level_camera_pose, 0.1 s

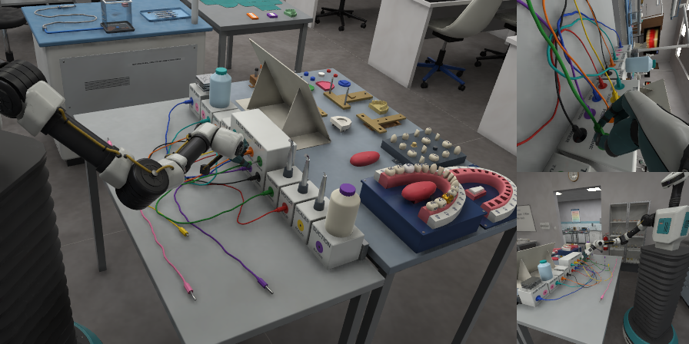R 40 909 1364, 59 75 30, -46 0 89, 2, tips 13 34 124, 16 58 125, 7 45 63, -10 44 55, -22 42 50. Base. Camera 1022, 5 57 82, 100 -9 0
R510727591559575530454500589002t500500500i500500500m500500500r500500500l500500500 B500500500

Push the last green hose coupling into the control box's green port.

R511727591559575530454500589000t501509497i502491496r500499501
